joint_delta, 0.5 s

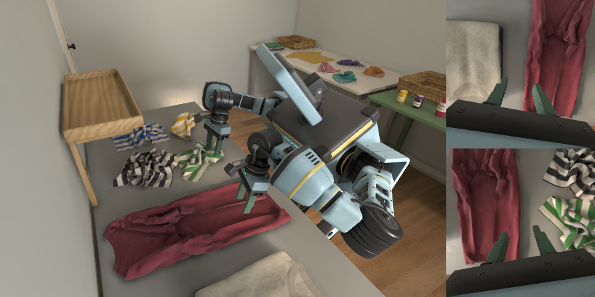R joints 136 39 -75 115 96 -101 66, 474 -150 1014, 23 4 -97, 19 -98 1, 50. L joints 137 41 -75 106 96 -102 57, 512 181 1040, 23 -5 -97, -17 -98 1, 50. Torso joints 321. Base. Camera 800 668 1611, -34 -75 -56, -91 41 0

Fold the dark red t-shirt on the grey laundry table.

R499500499498498501498500 L499499499497498501498500 B363500501
